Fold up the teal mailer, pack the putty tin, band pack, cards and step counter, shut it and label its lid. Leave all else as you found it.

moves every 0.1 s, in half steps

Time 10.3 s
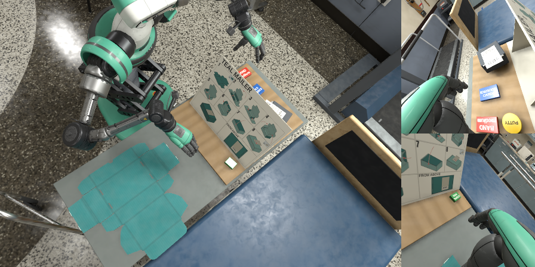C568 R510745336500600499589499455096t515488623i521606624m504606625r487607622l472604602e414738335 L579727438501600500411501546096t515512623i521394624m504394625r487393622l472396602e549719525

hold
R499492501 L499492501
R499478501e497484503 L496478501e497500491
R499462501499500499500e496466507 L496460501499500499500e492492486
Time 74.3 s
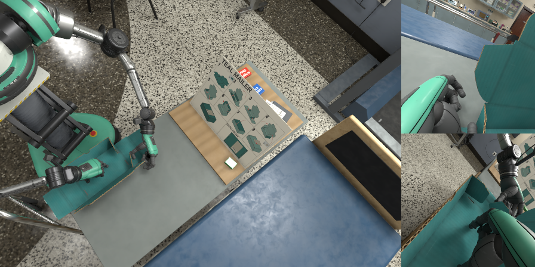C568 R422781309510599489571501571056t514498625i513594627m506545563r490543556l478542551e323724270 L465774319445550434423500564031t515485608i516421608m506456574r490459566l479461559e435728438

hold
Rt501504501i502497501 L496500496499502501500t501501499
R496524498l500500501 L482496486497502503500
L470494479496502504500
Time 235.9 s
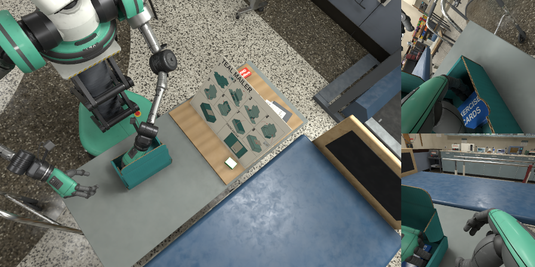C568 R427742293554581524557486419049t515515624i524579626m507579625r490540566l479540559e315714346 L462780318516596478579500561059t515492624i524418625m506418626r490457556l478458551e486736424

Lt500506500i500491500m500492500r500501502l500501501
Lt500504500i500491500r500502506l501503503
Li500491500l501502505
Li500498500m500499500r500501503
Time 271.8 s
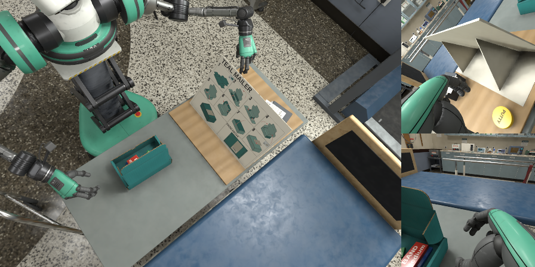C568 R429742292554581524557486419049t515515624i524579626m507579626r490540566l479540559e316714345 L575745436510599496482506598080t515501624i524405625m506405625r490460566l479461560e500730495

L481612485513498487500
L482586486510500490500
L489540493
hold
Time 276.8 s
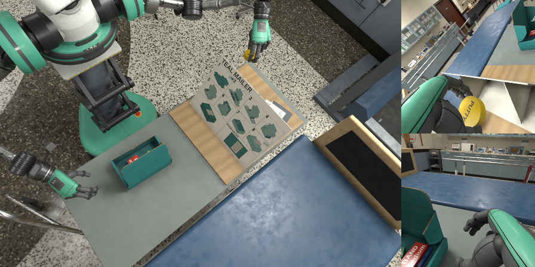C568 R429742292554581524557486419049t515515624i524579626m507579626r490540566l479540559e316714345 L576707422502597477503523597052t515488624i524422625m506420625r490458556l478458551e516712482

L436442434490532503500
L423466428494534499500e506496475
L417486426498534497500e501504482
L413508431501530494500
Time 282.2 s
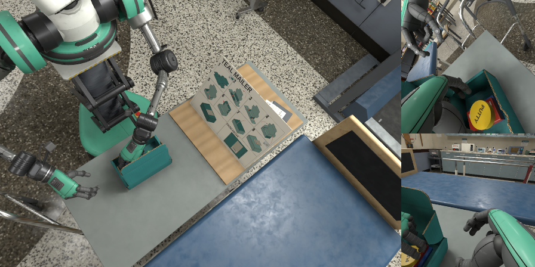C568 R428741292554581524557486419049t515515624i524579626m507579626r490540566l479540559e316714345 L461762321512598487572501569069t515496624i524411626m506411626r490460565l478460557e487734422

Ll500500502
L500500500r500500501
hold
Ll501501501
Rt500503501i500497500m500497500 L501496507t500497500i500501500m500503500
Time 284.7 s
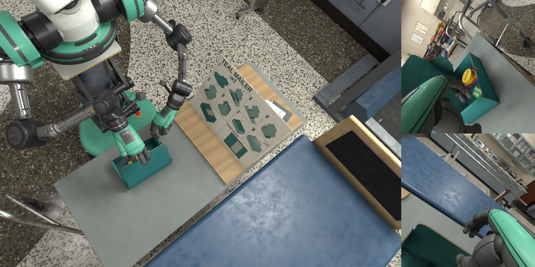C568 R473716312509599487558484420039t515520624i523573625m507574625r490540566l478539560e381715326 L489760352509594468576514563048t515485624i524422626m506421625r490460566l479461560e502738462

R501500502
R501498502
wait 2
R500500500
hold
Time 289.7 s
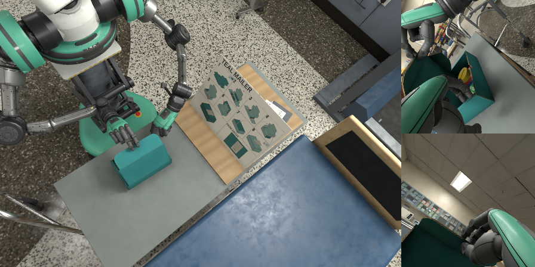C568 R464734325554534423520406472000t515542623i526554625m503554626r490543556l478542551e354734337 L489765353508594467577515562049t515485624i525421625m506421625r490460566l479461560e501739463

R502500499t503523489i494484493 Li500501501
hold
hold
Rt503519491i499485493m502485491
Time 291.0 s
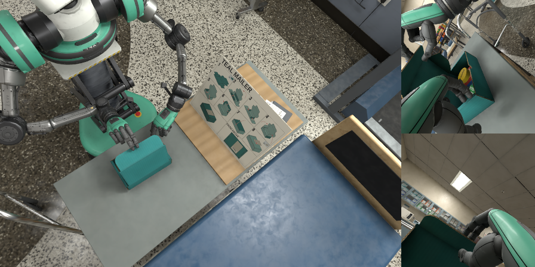C568 R464734325554534423520406472028t515526624i523569625m504569625r490540560l478540554e354734337 L489765353508594467577515562049t515485624i523421626m506421625r490460566l479461560e501739463

Rt500480501i501517500m502517500r500500503l501498506
Rt500481500i501518500m502518500r500500502l500500503
Rt500482500i500517500m501517500r500500502l500500503
Rt500489500m501511500r500500502
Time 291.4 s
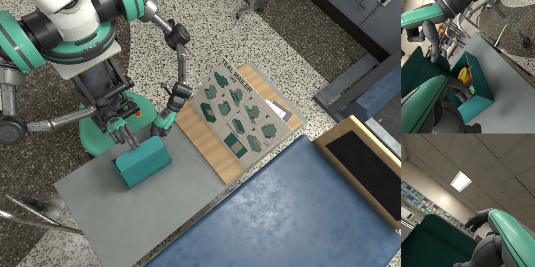C568 R464734325554534423520406472073t515503625i523591626m506591626r490541563l478539558e354734337 L489765353508594467577515562049t515485624i524421625m506421625r490460566l479461560e501739463

Ri500506500r500500502 Li500501500
Rr500500502
Rr500500502l500500501
hold
R500500500
R485482519508500507500
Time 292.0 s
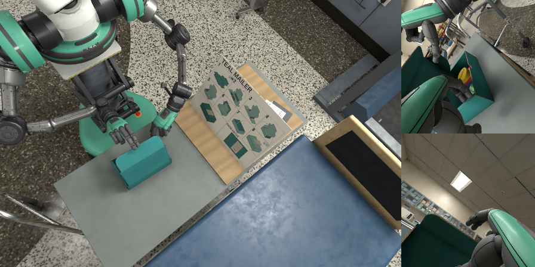C568 R464733326554534423520406472079t515500625i523594626m506594626r490540566l478539560e354734337 L489765353508594467577515562049t515485624i524421625m506421625r490460566l479461560e501739463

R469460542521500514500
R485444532538502526500
R512438506551500536500
R524436492560500542500 L506498505
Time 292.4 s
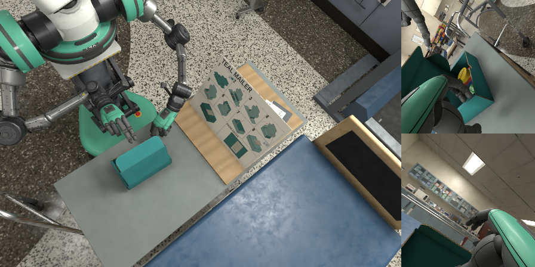C568 R461724331545561435534421449079t515500625i523594626m506594626r490540566l478539560e357733336 L489765353508594467577515562049t515485624i523421625m506421625r490460566l479461560e501739463

R505440491567500547500 L514466515
R494454489569498550500e595472482 L520434525504496502500i501502500
R514488466571496552500 L523430533512478516500i501500500
R542522440571498551500 L524448534523462530500i500499500
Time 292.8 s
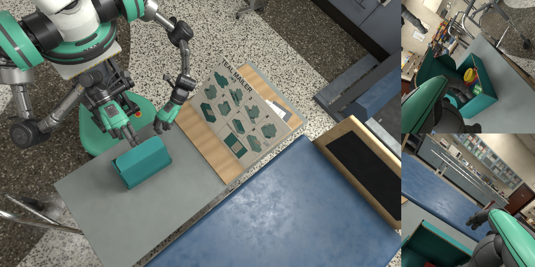C568 R462717328516596476554471421079t515500625i524594626m506594626r490540566l478539560e377728333 L493755358506596471572516568048t515485624i524422625m506421625r490460566l479461560e504735466

R554538430567498547500 L521470524527456535500
R554544433562500543500e576444494 L514484515525454536500
R549550439554500539500e559430485 L511490511525454536500
R541556445546500533500e547428486 L508490514527454538500
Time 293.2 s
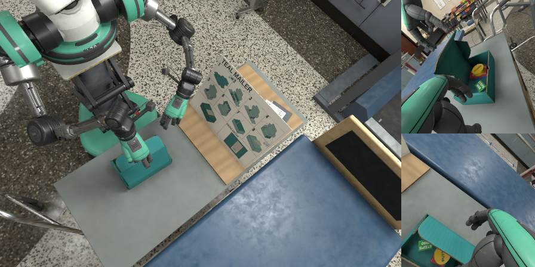C568 R472725316483596522556528422079t515500625i524594626m506594626r490540566l478539560e394717332 L496751363486598489541516590049t515485624i524421625m506421625r490460566l479461560e505734468

R530556454537502525500e544444498 L508492514527454538500
R516534472518504514500e528470503 L511492514529450541500
L511494514528452536500
L506496511517472522500
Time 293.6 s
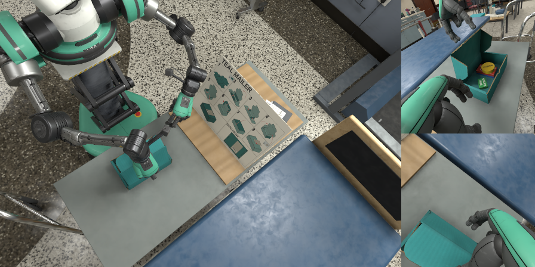C568 R476732311472588539551548428079t515500625i524594626m506594626r490540566l478539560e401709332 L497749366461592499504502600049t515485624i524421625m506421625r490460566l479461560e505734469

R499502498499500498500
hold
R499502498
hold
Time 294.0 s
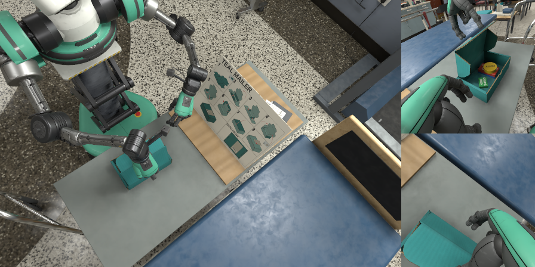C568 R476732311473588539551547428079t515500625i524594626m506594626r490540566l478539560e400709332 L497749367458591500500500600049t515485624i524421625m506421625r490460566l479461560e505734469

hold
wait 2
R493506508500502500500t500502500i500497500m500496500 L528504473497518490500
R487514515t500503500i500496500m500495500 L555506447496536478500
R481520525t500503500i500496500e472520494 L566506436495544474500
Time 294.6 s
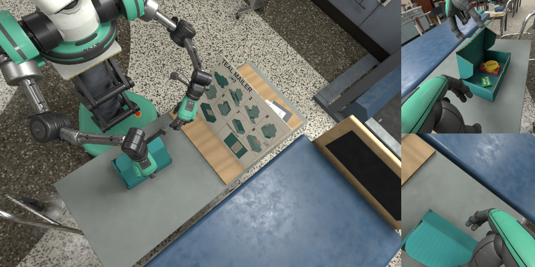C568 R474733313473588539550547427075t515501625i523592626m506591626r490540566l478539560e398711331 L503749362465594503513501599049t515485624i524421625m506421625r490460566l479461560e507732461

R477522533t500503500i500496500m500495500e463516488 L565506437493544475500
R474524538t500503500i500496500e459514486 L555506437492542473500
R474526538t500503500i500496500e460512488 L544506436488542471500
R479528529t500503500e466504489 L527506433484542469500
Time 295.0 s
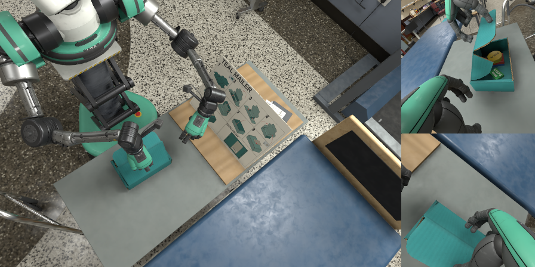C568 R469739320473588538550547427067t514505625i523587626m506586626r490540566l478539560e390714329 L516751348485599506544501590049t515485624i524421625m506421625r490460566l479461560e508724441

R485526519500500500500t501500500i501500500e471500489 L511506433480542468500
R490520513494500495500t501505500i500498500m500497499r500500499l501500499e472504494 L503508432477540467500
R493514511488500491500t501512500i500494500m500494499r500500497l501500497 L499506437478536472500
R496508505489500493500t501517500i499492500m500492499 L498502461486524483500
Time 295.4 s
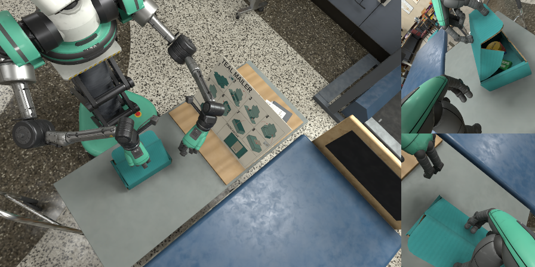C568 R467743323476591534552542425062t515507625i524584626m506584625r490540564l479539559e384715327 L518752333507599492568501573049t515485624i524421625m506421625r490460566l479461560e505719429

Rt500500499i500502500m500502501r500500502l500500501 L499502486
Rm500504501r500500502l500500502 L502500499499500498500
Rt500494500i500506500m500506501
Rt500496500i500502500m500502500r500500501
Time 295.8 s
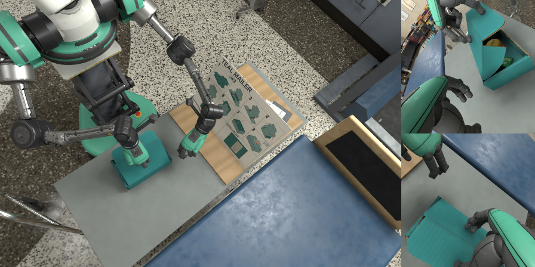C568 R467744323477592533552540425063t515508624i524586626m506586626r490540565l479539559e384716327 L518753331510599490571500570049t515485624i524421625m506421625r490460566l479461560e505718427

Rt500497500
R498500501499500498500t501500500i500498500m500497500
R496504505489500493500t500501500i500496500m500495500
R493510508482500486500
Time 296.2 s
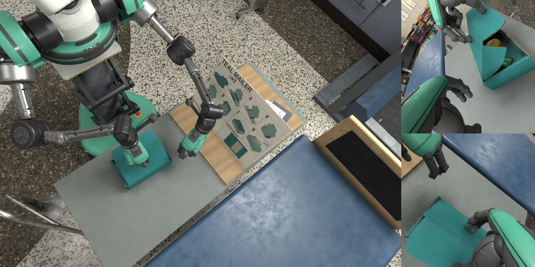C568 R467744323479593530553537424064t515506624i524585626m506584626r490540566l479539559e382716327 L518753331510599490571500570049t515485624i524421625m506421625r490460566l479461560e505718427

R490516513475502481500t500505500i500500499m500499499
R486520518471502479500t501515500i500496500m500495499r500500498l500500499
R484522522470500481500i500496500r500500497l500500497
R484524522472500481500t501509500i500497500m500497500 L496500495499502498500
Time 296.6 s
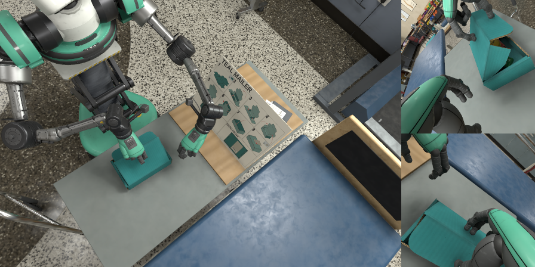C568 R465748326492599511556513418054t515512624i524581625m506581625r490540564l479539558e373720328 L518753331509599490571500570049t515485624i524421625m506421625r490460566l479461560e505718427

R486526521475500481500t501500500i500501500m500501500r500500502l500500501 L477506470494510495500
R488526517476500483500t500499500r500500502l500500502 L454512444487518490500
R490524513479500486500 L440514433486520488500
R493520511483500488500r500500501l500500501 L435516436489520489500
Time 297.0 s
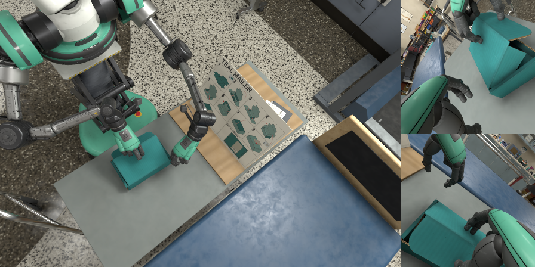C568 R463753329504600494556492418056t515511624i524581625m506582625r491540565l478539559e366724329 L510755321514597482578501562049t515485624i524421625m506421625r490460566l479461560e500718421

R495512506 L433518443491516492500
Rt501502500 L429522449491514495500
R502500499t501503500 L428524450491512495500
L432530454492512496500
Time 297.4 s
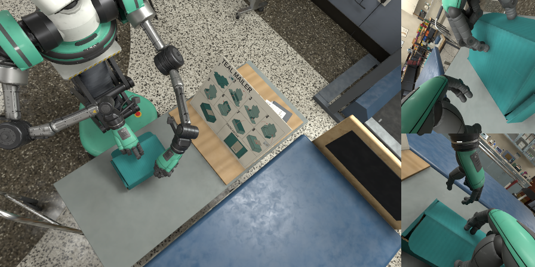C568 R462754330507599490556488418056t515510624i524581625m506582625r491540566l478539559e364725330 L495759309516595474585500553049t515485624i524421625m506421625r490460566l479461560e492718413

L447548471495508496500
R500500500t501503500 L466564489496504498500
L482548504
Rt500504500 L490518510
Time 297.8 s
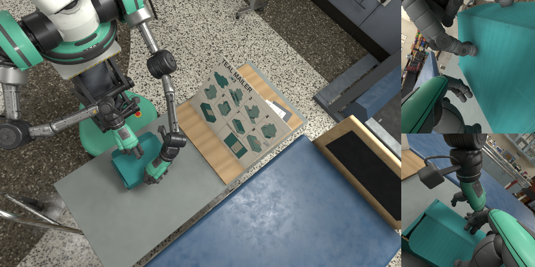C568 R462754330507599490556488418056t515511624i524581625m506582625r491540566l478539559e364725330 L486770305517594471587500550049t515485624i524421625m506421625r490460566l479461560e486721410

L495502509
hold
hold
hold
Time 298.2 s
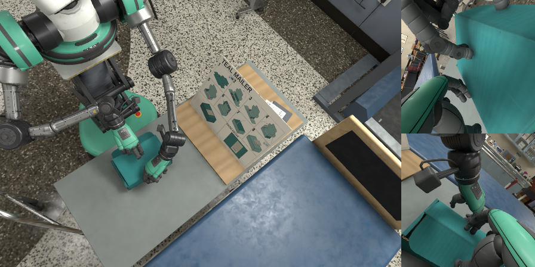C568 R462754330507599490556488418055t515511624i524581625m506582625r491540566l478539559e364725330 L486770306517594471587500550049t515485624i523421625m506421625r490460566l479461560e487723412

R502502499495500496500t500501500i500495500m500495500
R502504499489500493500
R500510500483500488500t500501500i500495500m500495500e486502501
R499514498478500484500t500506500i500500499m500500499
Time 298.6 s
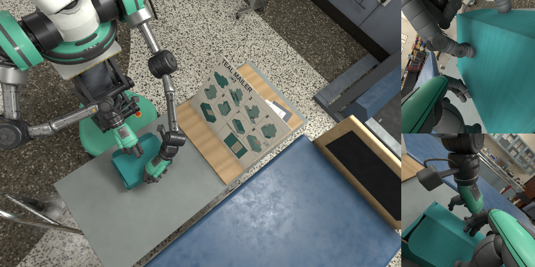C568 R462755330513597481555477420053t515509624i524576625m506577625r491540566l478539559e363725330 L486770306517594471587500550049t515485624i523421625m506421625r490460566l479461560e487723412

R502516496474500482500t501510500i500499500m500500499r500500498l501500499
R504516495475500481500l501500498
R504514492481500485500r500500497
R504512492485500491500l500501498
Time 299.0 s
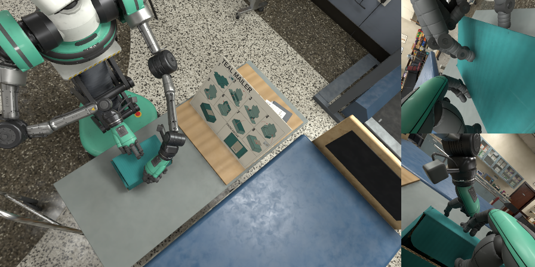C568 R463758328523591467552459425048t515514624i523576625m506577624r491540564l479539558e359727331 L486770306517594471587500550049t515485624i523421625m506421625r490460566l479461560e487723412

R504510495489500493500r499501498 Li501500500
R503508498494500495500
R500512500492500493500 L498498501500502500500
R497514502489500493500
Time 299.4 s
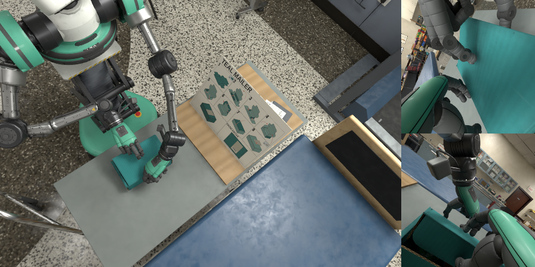C568 R464759328527588461550453428047t515515624i523576625m506577624r490541562l479540557e359729332 L486770306517594471587500550048t515485624i523421625m506421625r490460566l479461560e487723412

R495516506489500493500
R493514508491500495500l500500499 Li502500500
R492514509495500496500r500500499
R493512508t501507499i500496499m500496500
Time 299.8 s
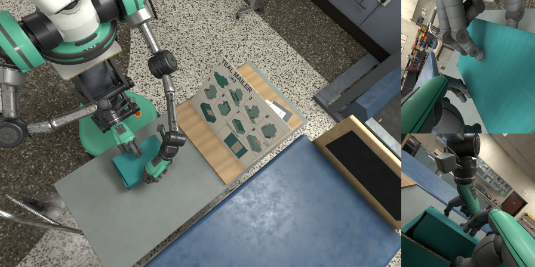C568 R462762330530585457549448430045t515517624i524576625m506577624r490541562l478540556e357730334 L486770306517594471587500550048t515485624i524422625m506421625r490460566l479461560e487723412

R496508505499500498500
Rm500496500r500500499 Li501499500
Rl501500499
Rr500501498l501500498
Rt500505500i500498500m500498500l500500499
R498502501502500503500t500502500i500499500m500499500r500500501
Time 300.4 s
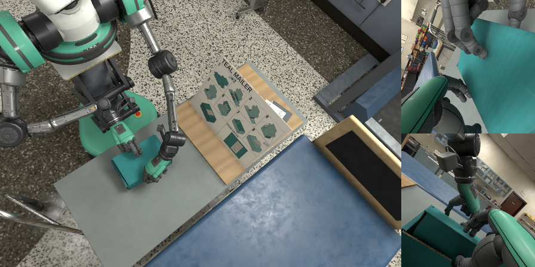C568 R462762330530585457548447430043t515517624i524575625m506575625r490541560l479540554e356731334 L486770306517594471587500550049t515485624i524421625m506421625r490460566l479461560e487723412

R496502505506500505500t500499500i500501500m500501500l500500501
R495504509508500507500t500499500i500501500m500501500e504494495 Li500499500
R491510512509500505500t500499500i500502500m500502500l500500501
R491514512511500507500t500497500i500501500m500501500 L500500500
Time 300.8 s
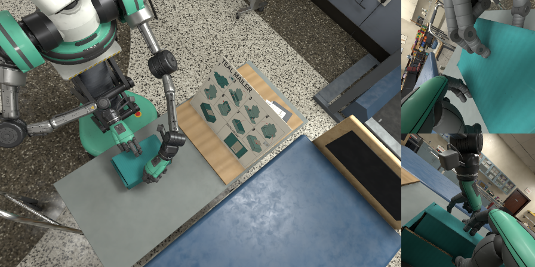C568 R461763332527588461550452428048t515516624i524578625m506579625r490541561l478540555e357730334 L486770307516594471587500549049t515485624i524421625m506421625r490460566l479461560e487723412

R493514511511500507500t500494500i500504500m500504500l500500501
R495516509512500509500t500495500i500505500m500504500r500500502l500500502 Li500501500
R496516508512500509500i499505500m500503500
R498516504511500507500r500500502
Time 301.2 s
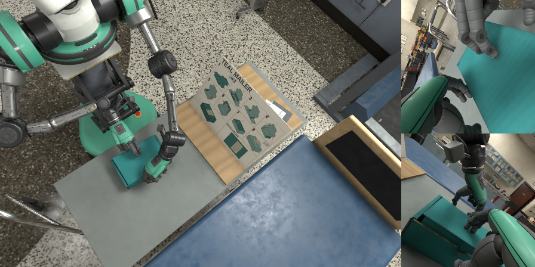C568 R459767334522592468552461424059t515511624i524584625m506585625r490541563l478540557e357730334 L486770306516594471587500549049t515485624i524421625m506421625r490460566l479461560e487723412

R498514501509500505500i500501500r500500502l501500501
R500512500i500499500r500500502l501500501
R500510500m500498500
Rr500499501l500500501
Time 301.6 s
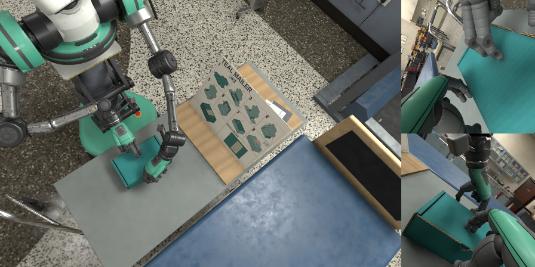C568 R459769334520594472553466423060t515510624i523584625m506586625r490541565l479540558e357731334 L486770306516594471587500549049t515485624i524421625m506421625r490460566l479461560e487723412

Rm500497500l500499501
hold
Rm500496500
R499494498t500503500i500497500 L503492500t500497500i500503500m500503500
R494462492504498499500t500508500i500491500m500492500 L510456497t500495500i500505500m500505500
